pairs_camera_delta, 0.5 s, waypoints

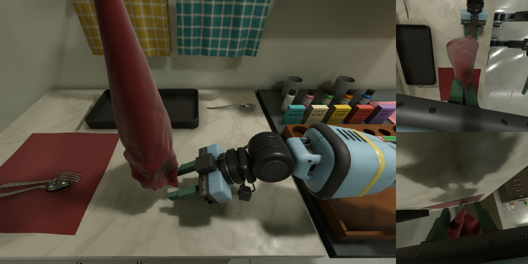R -51 117 383, -87 35 34, 0 70 -72, 47. L -115 -159 177, 0 71 71, -20 69 -69, 2. Base. Head 0 45. Camera 1207, 0 -71 -71

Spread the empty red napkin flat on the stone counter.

R: position x=+0 y=+0 z=+0 rotation rx=-0.3 ry=-0.1 rz=+0.1 grip=-47 | L: position x=+0 y=+0 z=+0 grip=-2 | base forward=+0 left=+0 turn_left=+0.0 | head pan=-0.2 tilt=+0.0
